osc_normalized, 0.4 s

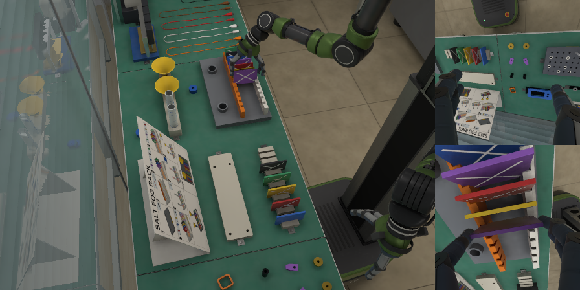R 346 -523 107, 7 14 -99, -97 22 -4, 102, tips 0 -58 146, 12 53 147, -12 69 147. L 367 339 371, 10 -26 -96, 24 94 -23, 126, tips 0 75 145, 12 -74 147, -12 -74 147. Base. Camera 807 560 1299, -17 -54 -83, -95 30 0

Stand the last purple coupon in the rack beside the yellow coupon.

[0.017, 0.017, -0.060, 0.002, 0.058, 0.021, -0.38, 0.000, 0.000, 0.000, 0.000, 0.000, 0.000, 0.000, 0.000, 0.000, 0.000, 0.000, 0.000, 0.000, 0.000, 0.000, -1.00, 0.000, 0.000, 0.000, 0.000, 0.000, 0.000, 0.000, 0.000, 0.000, 0.000, 0.000, 0.000]
